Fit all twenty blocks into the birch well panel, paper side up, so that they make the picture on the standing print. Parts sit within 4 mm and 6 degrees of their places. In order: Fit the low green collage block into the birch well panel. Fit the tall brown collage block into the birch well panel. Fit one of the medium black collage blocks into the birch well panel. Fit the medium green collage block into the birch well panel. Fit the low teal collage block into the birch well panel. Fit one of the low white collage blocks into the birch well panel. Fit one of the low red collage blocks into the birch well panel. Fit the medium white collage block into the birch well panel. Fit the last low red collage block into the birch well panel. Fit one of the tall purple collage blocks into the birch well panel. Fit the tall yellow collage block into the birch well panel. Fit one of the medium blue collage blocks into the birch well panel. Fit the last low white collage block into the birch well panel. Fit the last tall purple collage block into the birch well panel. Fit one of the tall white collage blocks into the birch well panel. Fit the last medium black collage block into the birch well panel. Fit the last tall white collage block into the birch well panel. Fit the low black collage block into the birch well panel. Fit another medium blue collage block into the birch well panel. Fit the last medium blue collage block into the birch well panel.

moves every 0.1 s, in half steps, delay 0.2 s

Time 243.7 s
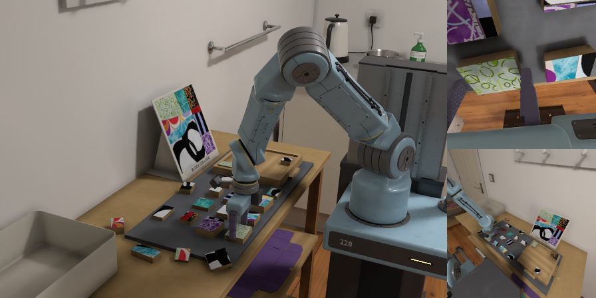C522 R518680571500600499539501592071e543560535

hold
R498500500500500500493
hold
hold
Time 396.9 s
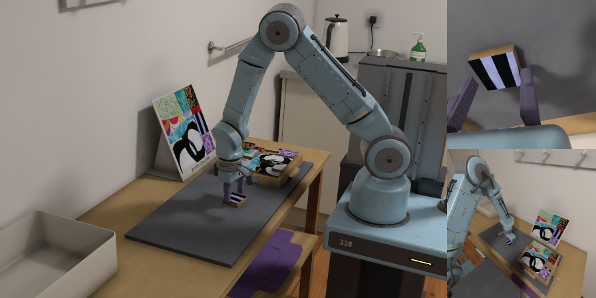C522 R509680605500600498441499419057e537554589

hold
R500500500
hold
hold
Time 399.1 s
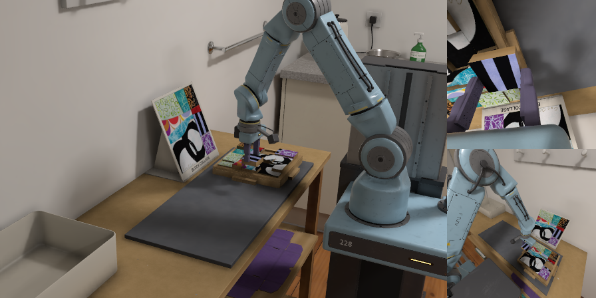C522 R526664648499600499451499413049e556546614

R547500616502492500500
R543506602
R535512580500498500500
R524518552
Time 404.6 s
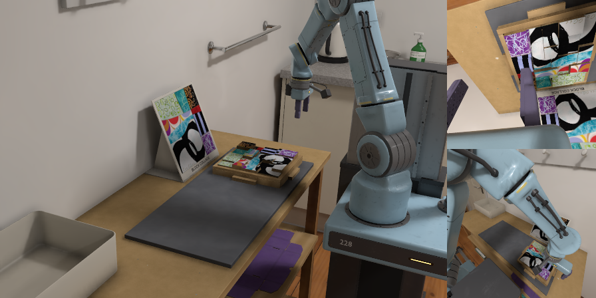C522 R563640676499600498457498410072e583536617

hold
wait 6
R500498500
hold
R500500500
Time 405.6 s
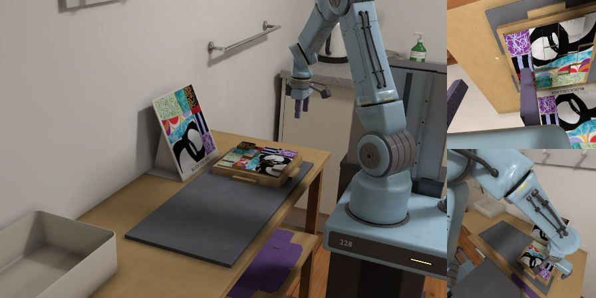C522 R563640676499600498457498410072e583536617

done
